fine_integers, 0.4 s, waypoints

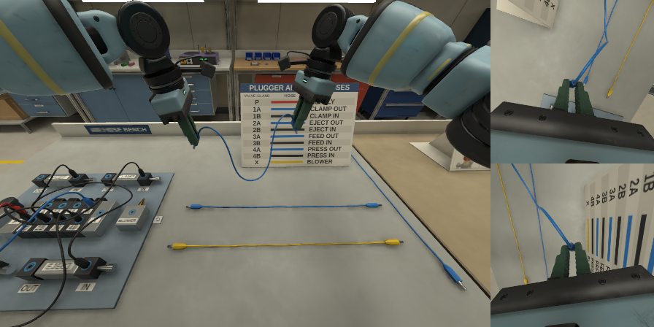R 640 -155 210, -4 19 -98, 99 17 -1, 12. L 567 123 210, 6 -18 -98, -99 -9 -5, 12. Base. Head -1 41. Camera 213 -1 427, 76 -1 -65, -1 -100 0
64017,-15498,21048,-19267,-22744,-1750,1179,56717,12255,21013,22403,-20511,2621,1180,0,0,0,-140,7113

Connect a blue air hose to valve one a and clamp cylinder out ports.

64614,-7979,22642,-16766,-20069,-5349,0,58878,8002,22530,20383,-17245,6459,0,-4,4,-1,-140,7111
